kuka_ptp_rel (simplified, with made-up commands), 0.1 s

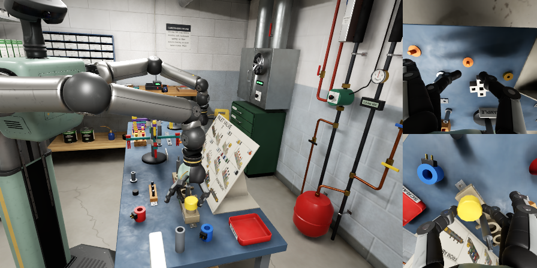R joints 98 10 -115 64 -72 17 -27, 640 -91 74, 0 0 -100, -99 14 0, 42, tips 0 -31 145, 23 80 144, 0 29 147, -23 81 144. L joints 108 53 -132 69 -69 20 -143, 572 513 76, -1 -1 -100, 37 -93 0, 33, tips 0 27 145, 23 -100 131, 0 -24 146, -23 -100 131. Torso joints 745. Base. Camera 758 -742 564, -13 93 -35, 99 16 5

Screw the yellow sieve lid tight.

R: PTP_REL {A1 0.00, A2 -0.37, A3 -0.21, A4 -0.64, A5 -0.05, A6 0.37, A7 -0.66}
R: GRIP(27.8)
R: SET_thumb({thumb_x 0.0, thumb_y -3.1, thumb_z 1.0})
R: SET_index({index_x 0.0, index_y 1.0, index_z -1.2})
R: SET_middle({middle_x 0.0, middle_y 5.0, middle_z 2.0})
R: SET_ring({ring_x 0.0, ring_y 1.7, ring_z -1.2})
L: GRIP(33.3)
